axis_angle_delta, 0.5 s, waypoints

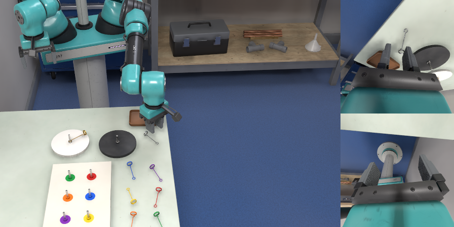R 555 -262 1029, 0 0 -100, 0 -100 0, 94. L 845 81 857, 1 1 -100, 37 -93 0, 30. Camera 1929 -286 1887, -71 28 -65, 35 94 2

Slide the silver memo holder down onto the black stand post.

right position: 0.0 0.0 0.0
left position: 0.4 -0.4 -2.0; rotation: 0.06 -0.06 1.00 1.9
